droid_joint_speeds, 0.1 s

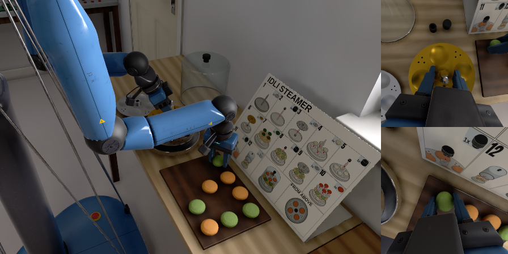R joints 2 1 94 5 -88 -37, 465 -208 37, 11 8 -99, 58 -82 0, 40. L joints -43 -12 114 -13 -75 26, 392 -4 107, 48 -14 -87, -28 -96 0, 42. Torso joints 731. Base. Camera 16 -785 744, 39 68 -63, 88 -47 5

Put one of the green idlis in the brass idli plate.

[-0.33, 0.14, 0.27, -0.01, -0.40, 0.10, 0.59, -0.11, -0.37, 0.61, -0.03, -0.26, 0.05, 0.51, 0.000, 0.000, 0.000, 0.00]
